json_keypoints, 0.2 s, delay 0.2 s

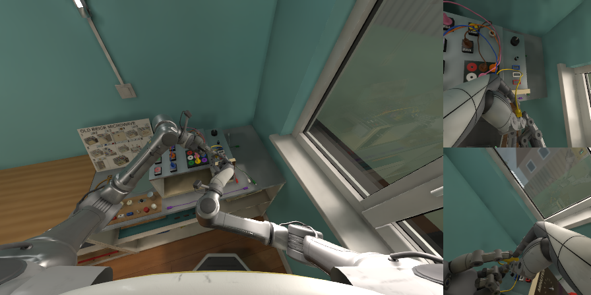R 528 22 1125, 92 34 -22, 38 -91 17, 2, tips 16 35 134, 17 59 135, 7 49 69, -11 46 61. L 547 37 1128, -34 -85 -41, -63 -11 77, 15, tips 15 -28 135, 16 -72 136, 7 -47 80, -11 -44 71. Base. Head 0 49. Camera 133 1 1636, 66 0 -75, 0 -100 0
{"right": {"points": [417.8, -18.7, 1151.2, 523.4, 31.9, 1122.6, 531.8, 11.5, 1126.4], "thumb": [16.0, 35.5, 134.4], "index": [17.5, 59.3, 135.4], "middle": [7.3, 48.8, 68.5], "ring": [-10.7, 46.0, 61.0]}, "left": {"points": [588.5, 138.3, 1177.2, 536.1, 34.8, 1141.9, 558.3, 38.7, 1115.0], "thumb": [14.8, -28.3, 134.7], "index": [16.3, -72.1, 135.9], "middle": [6.8, -47.1, 80.4], "ring": [-10.6, -43.6, 71.0]}, "base": [0.0, 0.0, 0.000], "head": [0.001, 0.850]}

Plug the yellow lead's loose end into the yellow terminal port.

{"right": {"points": [417.8, -18.7, 1151.1, 523.9, 30.9, 1122.8, 531.4, 12.7, 1126.2], "thumb": [16.0, 44.5, 131.7], "index": [18.5, 51.8, 132.6], "middle": [7.3, 48.8, 68.6], "ring": [-10.7, 46.0, 61.1]}, "left": {"points": [588.5, 138.6, 1177.4, 540.3, 35.9, 1137.0, 554.1, 38.3, 1120.2], "thumb": [16.5, -37.9, 134.6], "index": [17.0, -62.3, 135.9], "middle": [6.4, -47.0, 80.6], "ring": [-10.7, -43.5, 71.5]}, "head": [-0.001, 0.850]}
